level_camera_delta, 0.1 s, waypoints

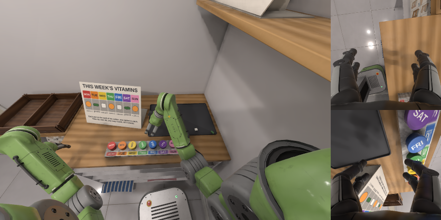R -83 584 368, -36 93 8, -24 -1 -97, 85, tips 19 -50 147, 18 50 147, -18 50 147, -18 -50 146. L -559 590 172, -28 96 3, 10 0 100, 126, tips 18 74 147, 18 -74 147, -18 -74 147, -18 74 147. Base. Camera 697, 0 76 65, 100 0 0

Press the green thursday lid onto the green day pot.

R545493560501522499501t500500500i500500500m500500500r500501500 L500501500500502500500 B499500500
